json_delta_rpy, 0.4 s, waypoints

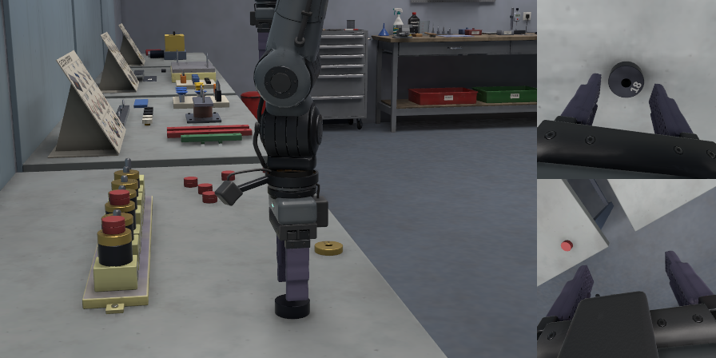R 348 -535 272, 0 0 -100, 0 -100 0, 94. L 101 529 44, 0 0 -100, 33 -94 0, 62. Base. Camera -71 1508 415, 20 -95 -22, -98 -20 -1

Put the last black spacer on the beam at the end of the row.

{"right": {"position": {"x": -0.1, "y": -0.2, "z": -0.1}}, "left": {"position": {"x": 0.3, "y": -0.1, "z": -28.5}, "grip": 0.23}, "base": {"forward": 0.1, "left": 0.1, "turn_left": 0.0}}
